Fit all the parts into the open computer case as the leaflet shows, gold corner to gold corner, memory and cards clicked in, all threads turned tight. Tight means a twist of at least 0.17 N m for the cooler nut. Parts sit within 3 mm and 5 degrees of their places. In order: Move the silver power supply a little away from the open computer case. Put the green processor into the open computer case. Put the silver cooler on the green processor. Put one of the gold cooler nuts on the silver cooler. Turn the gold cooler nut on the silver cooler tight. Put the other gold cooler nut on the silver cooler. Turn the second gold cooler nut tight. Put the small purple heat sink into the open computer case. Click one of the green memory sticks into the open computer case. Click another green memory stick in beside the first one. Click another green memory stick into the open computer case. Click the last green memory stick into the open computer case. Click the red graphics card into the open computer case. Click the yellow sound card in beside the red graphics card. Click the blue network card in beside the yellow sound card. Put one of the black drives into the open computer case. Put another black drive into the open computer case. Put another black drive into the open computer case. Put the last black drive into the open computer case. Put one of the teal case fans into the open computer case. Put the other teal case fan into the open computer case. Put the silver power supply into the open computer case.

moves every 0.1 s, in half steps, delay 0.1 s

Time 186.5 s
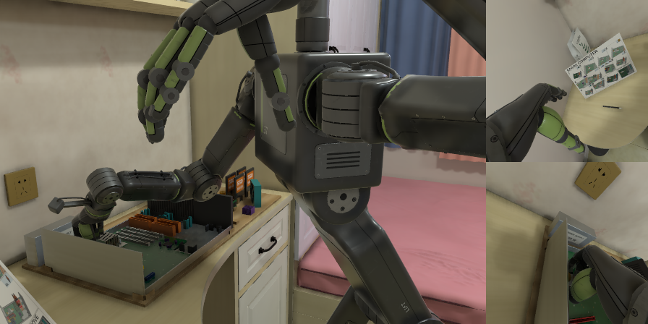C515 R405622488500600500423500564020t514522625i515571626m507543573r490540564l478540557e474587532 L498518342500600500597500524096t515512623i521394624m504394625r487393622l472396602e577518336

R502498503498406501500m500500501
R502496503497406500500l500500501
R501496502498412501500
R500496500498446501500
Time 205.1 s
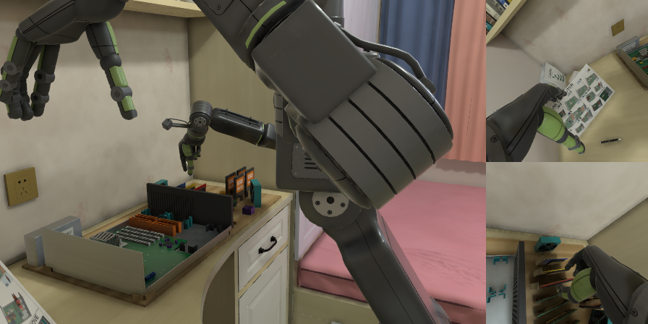C515 R458596589499600500458500591020t515523624i515571625m506543574r490540566l479539560e541570577 L455518369500600500597500478096t515512623i521394624m504394625r487393622l472396602e523518328

B498501484
hold
hold
hold
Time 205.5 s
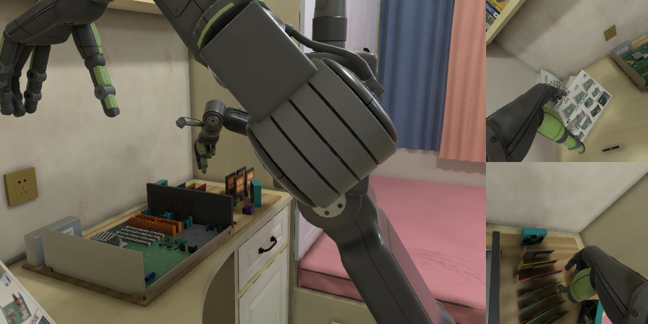C515 R466596593499600500464500593020t515523624i515571625m506543574r490540566l479539560e549570576 L451518374500600500596500472096t515512623i521394624m504394625r487393622l472396602e516518328

hold
hold
R511508520498500499500t500499500i500501500
R521520545495502498500
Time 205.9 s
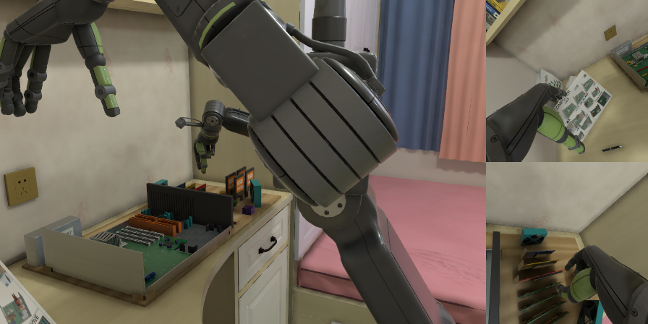C515 R466596593500600500463500593020t515523624i515571625m506543574r490540566l479539560e549570576 L451518374500600500596500472096t515512623i521394624m504394625r487393622l472396602e516518328

R534530570491504496500
R540536586488504497500
R543540590486504496500
R541538584489504495500
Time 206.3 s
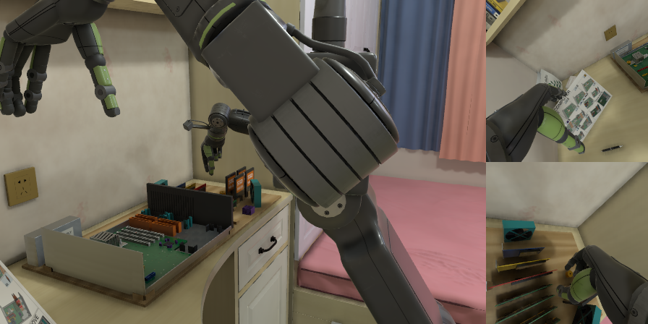C515 R473603607502600493466507594021t515522624i515572625m506543574r490540566l479539560e555568578 L451518374500600500596500472096t515512623i521394624m504394625r487393622l472396602e516518328

R534532570491502496500
R525524555494502499500
R517516536496502498500
R511512520
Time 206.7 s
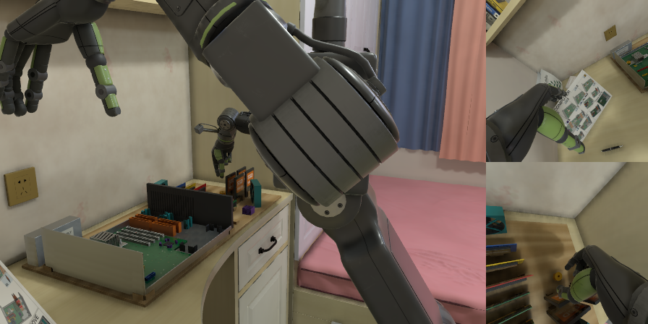C515 R480610623505599485468516593021t515522624i515572625m506543574r490540566l479539560e557565579 L451518374500600500596500472096t515512623i521394624m504394625r487393622l472396602e516518328

R505506509
hold
hold
hold
hold
